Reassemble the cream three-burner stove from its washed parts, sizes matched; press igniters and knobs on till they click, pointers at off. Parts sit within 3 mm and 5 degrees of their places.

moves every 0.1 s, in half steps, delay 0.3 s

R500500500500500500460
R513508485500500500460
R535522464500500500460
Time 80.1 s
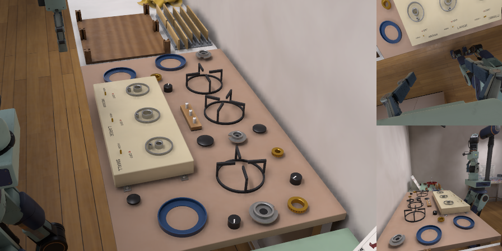C536 R400664585500600500527500404138e376568504

R558536440500500500460
R574546422500500500460
R582552413500500500460
R584552411500500500460
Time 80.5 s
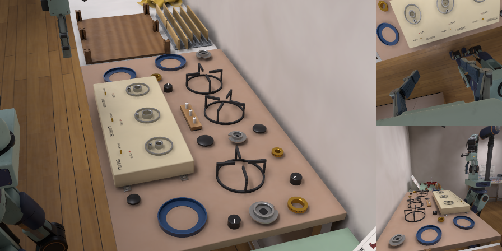C536 R406667580500600500527500404113e375567502

R585552410498500499460
R584552411498500499460
R582552410498500499469
R584552411
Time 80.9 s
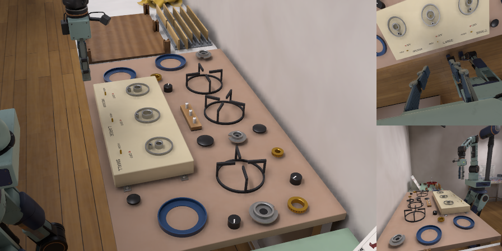C536 R424679560499600500527501404055e376567498

R585554410
R586554408
R585552410
R586552411
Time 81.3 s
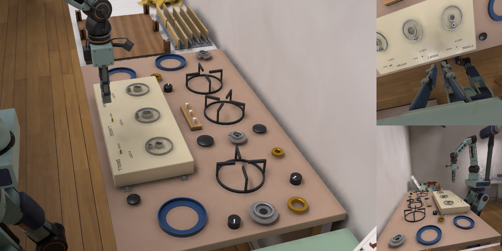C536 R442690541499600500527500404017e383568498

R586552411
R586552411
R586552411500498497500
R586554411
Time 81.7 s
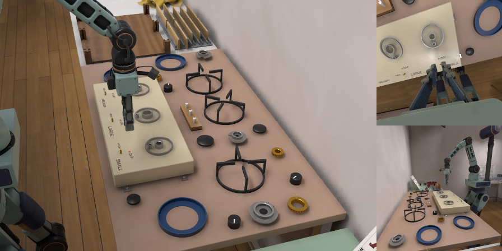C536 R461702521499600500527500404017e397572499

R584556411e580548464
R584560414
R574560424
R557556444
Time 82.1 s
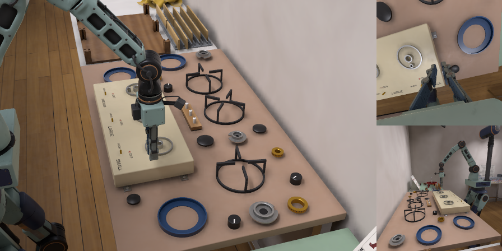C536 R479714501499600500528500404017e415580496

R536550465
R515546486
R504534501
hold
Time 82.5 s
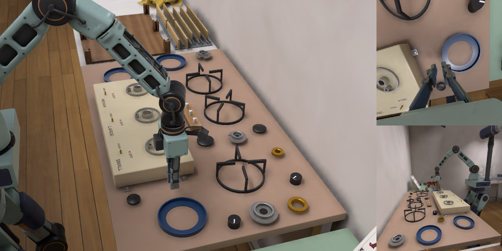C536 R493727486499600500528500404017e431592488

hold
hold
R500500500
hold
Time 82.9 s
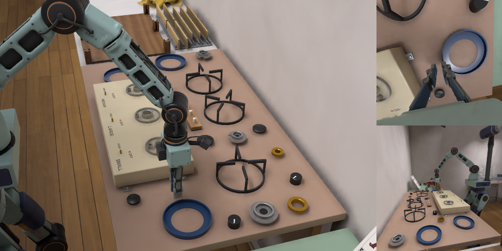C536 R495733485500600500528500404017e435597487

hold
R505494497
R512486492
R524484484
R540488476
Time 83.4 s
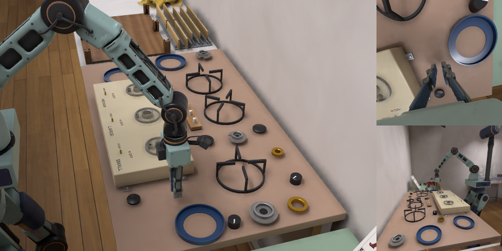C536 R495733485500600500528500404017e435597487

R542498473
R541504475
R531512482
R518518489
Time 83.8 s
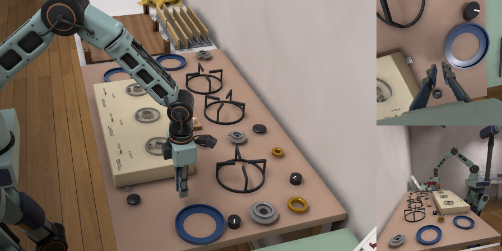C536 R500730482500600500528500404017e436598485

R507516495
R503508500
R500502500
R500500500
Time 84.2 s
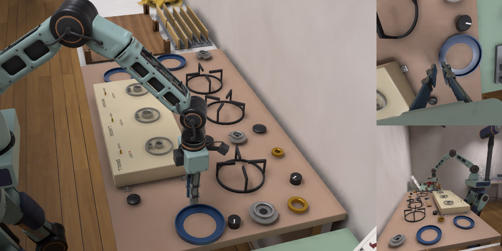C536 R506732478500600500528500404017e440604483

hold
R500508500
R500520500
R500528500
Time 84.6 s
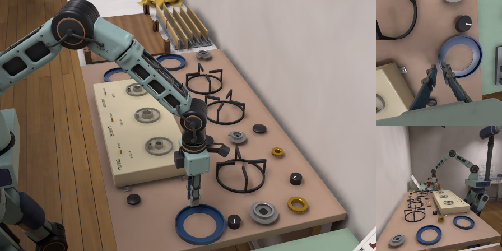C536 R507733477500600500528500404017e441604483

R500526500
R500516500
hold
hold
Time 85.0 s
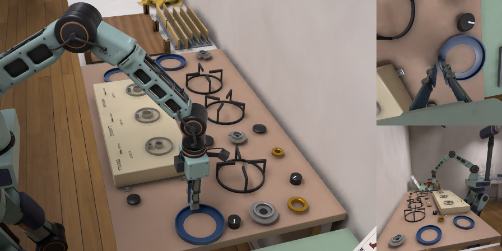C536 R507738477500600500528500404017e442606483

R499500502500500500483
hold
R500500500
hold
hold
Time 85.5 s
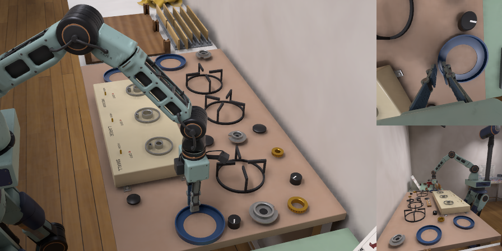C536 R507739478500600500528500404016e443608483

hold
hold
hold
R499474504
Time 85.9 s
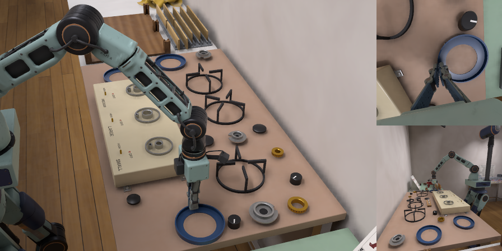C536 R507739478500600500528500404003e443608483

R495450509
R489438522
R484438536
R478446552
R472454566
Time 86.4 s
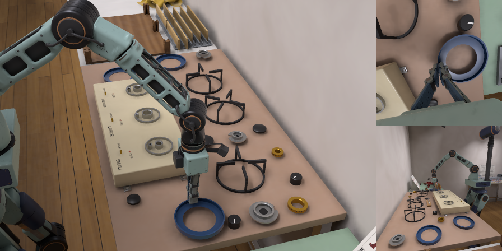C536 R506732479500600500528500404003e440604483

R461460583
R455462596
R452468607
R450476611
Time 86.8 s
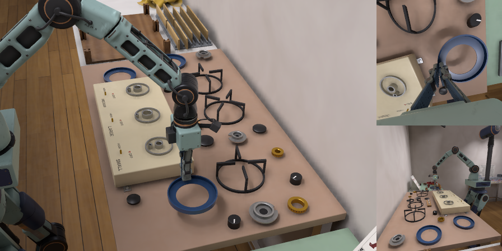C536 R500721491501600500528500404003e433595489

R451482614
R450484611
R449488612
R452494607
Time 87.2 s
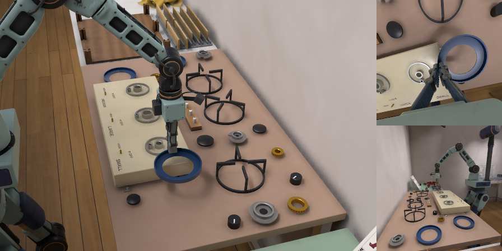C536 R490714515500600500528499404003e424588500

R460506590
R468514570
R480524544
R490528523
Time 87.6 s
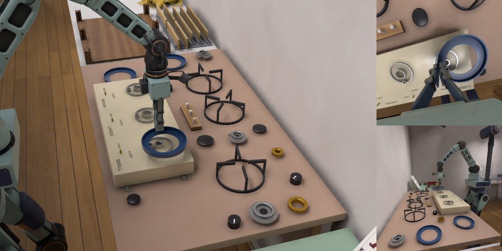C536 R479712539500600499528499404003e418585510

R498518509
hold
hold
hold
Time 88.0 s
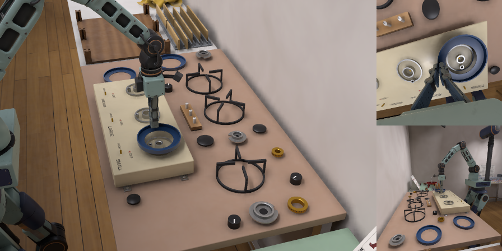C536 R475718547500600500528500404003e418587516

R501500498
R500504497
R500508494
R500510494
R500510497
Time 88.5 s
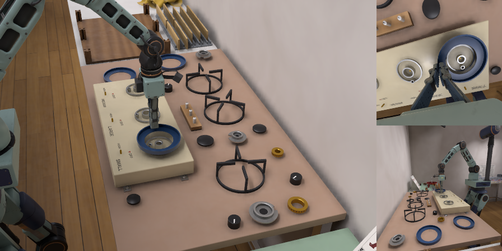C536 R475718547500600500528500404003e418588516

R498510499
R500510500
R500510500
R500510500
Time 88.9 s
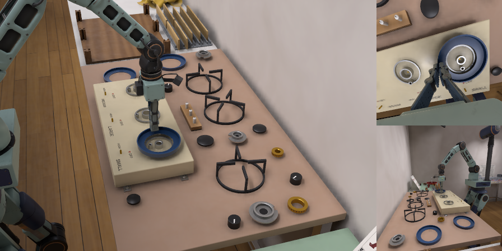C536 R475720547500600500528500404003e419588516

R500512500
R500510500
R500506500
hold
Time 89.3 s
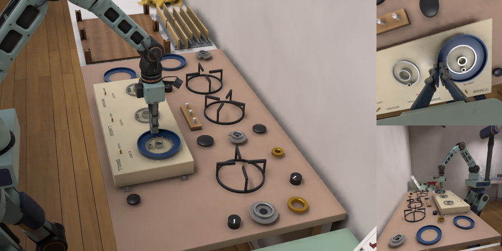C536 R475723547500600500528500404003e420590516

hold
R500500500500500500510
hold
hold
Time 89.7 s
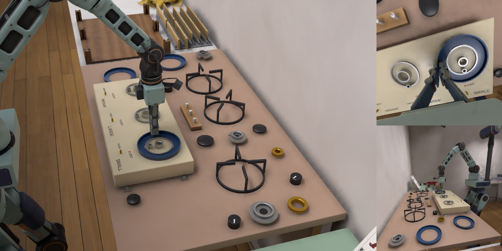C536 R475724547500600500528500404003e421590517

hold
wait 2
R501474498500502500536
R504448493
R515446476501504498500
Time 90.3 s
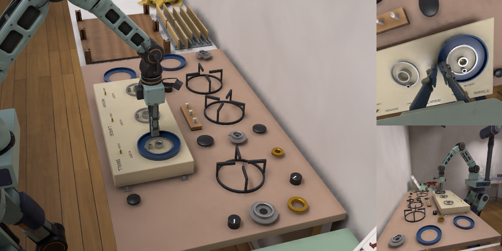C536 R475724547500600500528500404016e421590517

R531460455501506498500
R549476432500510500500
R561488415501514498500
R570502402500516497500
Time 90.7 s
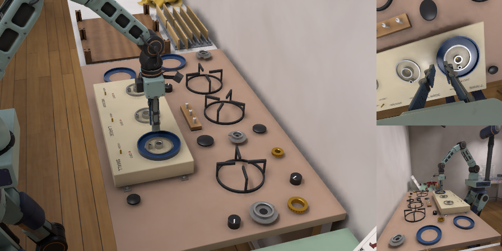C536 R476716544501600500526500404033e417586514

R574510397500518497500
R574516397501520496500
R574516397500520494500
R574518397500522494500
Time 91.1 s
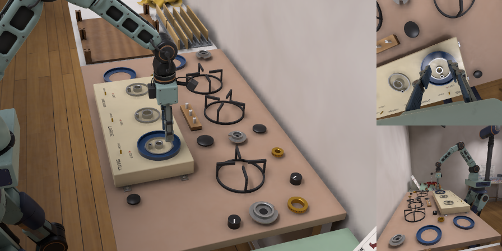C536 R489712527502600500517500401052e422587506

R574520397500522494500
R574520395500520494500
R573520396500520494500
R574522397500520494500
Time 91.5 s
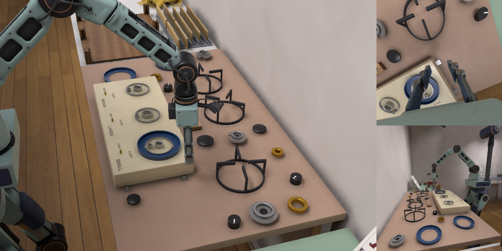C536 R506716504505600500501500400052e431594498

R573524402498518496500
R568528408498514496500
R559532418500512494500
R540532445498508496500
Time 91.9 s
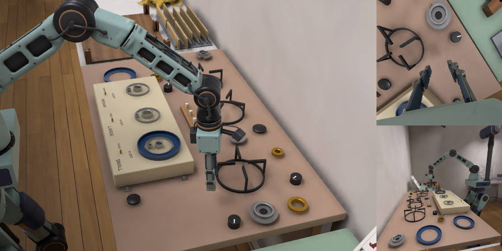C536 R522721481507600499486500401052e441605488

R521530470498504496500
R509518489
R503506497
hold
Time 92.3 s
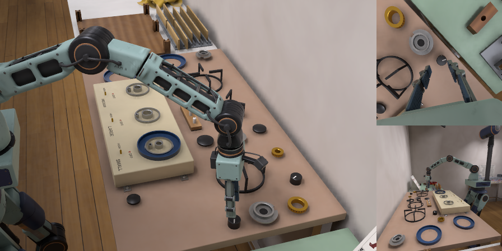C536 R534727464509600498477500403052e449620480

hold
hold
hold
R498512499
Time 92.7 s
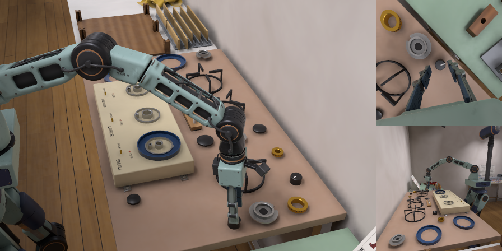C536 R535730463510599498476500403052e450622479

R498522496
R500530497
R501528498
R500526500
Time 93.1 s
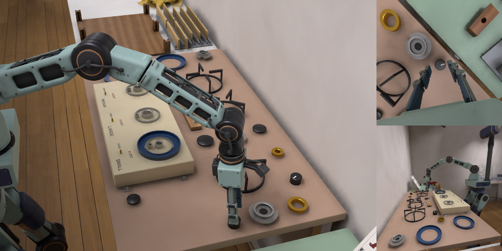C536 R535732463510599498476500403052e450622479

R500518500
R500510500
hold
hold
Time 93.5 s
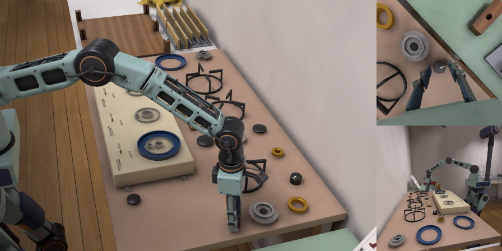C536 R535737462510599498476500403052e451626479

R500500500500500500460
R500500500500500500460
R500500500500500500460
R500500500500500500460
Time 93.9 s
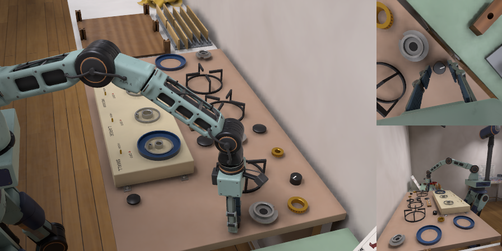C536 R535738462510599498476500403052e452627479

R500500500500500500490
R500500500500500500490
R500500500500500500490
hold
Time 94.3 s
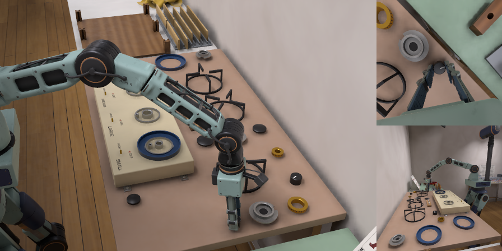C536 R535738462510599498476500403034e452627479

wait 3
R492478506500494500500
R478456516500486500500
R453444536500472500500
R428448554499458502500
R411454568499446502500
R401460573500438503500
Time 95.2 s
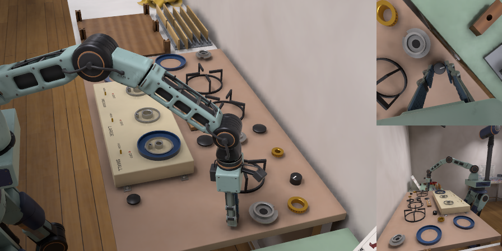C536 R533734464511599498481500402034e449621479

R397466575500432503500
R396468576500426503500
R397470577500424503500
R397472577500424503500
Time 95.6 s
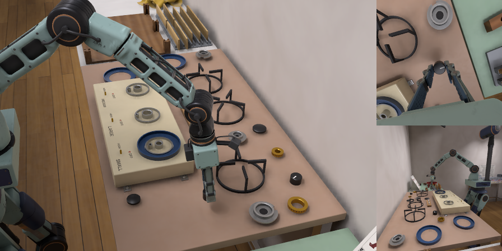C536 R515723477512599502519499402034e437600482

R396472576500424503500
R397472575499424504500
R399476576499426504500
R400478577500430503500
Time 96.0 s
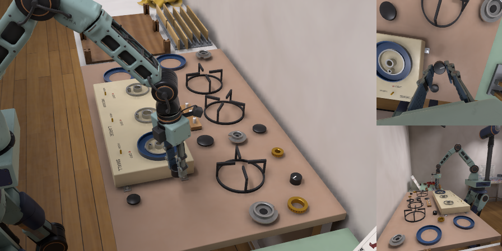C536 R492717494509599507569499428034e423585482

R400484574500436503500
R403494571500442503500
R419508562500454503500
R441520546503468503500
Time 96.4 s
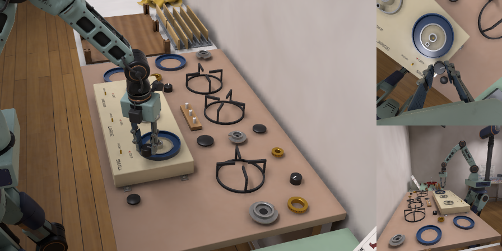C536 R470711511504599509597499476034e410577484

R465530531503478503500
R482534514502486501500
R495524506
R499508502
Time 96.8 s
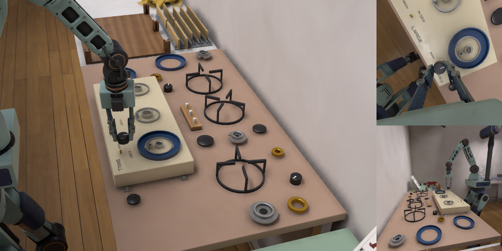C536 R452712524500600510599499511034e404574487

hold
hold
R501500498
R501502496
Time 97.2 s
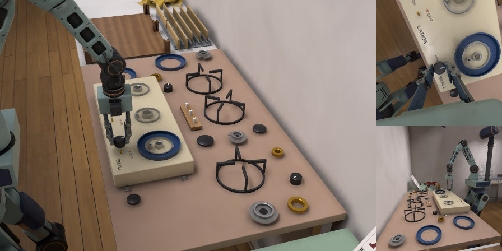C536 R449717526498599511599500517034e408576488

R502502491
R502502489
R502502489
R501504490
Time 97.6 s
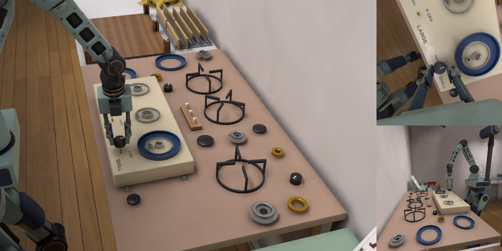C536 R450717526498599511599500517034e408576488

R502504491
R502506491
R502506494
R501508496
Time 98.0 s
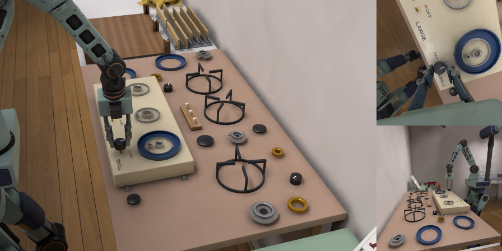C536 R450717523498599511599500517034e408576487

R501510498
R500510500
R500510500
R500510500
